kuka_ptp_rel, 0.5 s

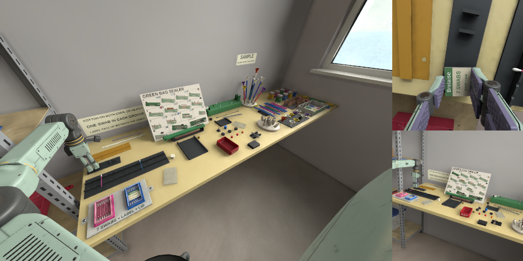R joints -45 98 96 58 81 90 67, 860 187 36, -1 1 -100, -98 -18 0, 37. Torso joints 573. Base. Camera 231 -44 558, 69 -41 -59, -51 -86 0

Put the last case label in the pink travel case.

PTP_REL {A1 -15.01, A2 3.60, A3 -3.46, A4 26.59, A5 -2.31, A6 -0.73, A7 -8.34}
GRIP(33.7)
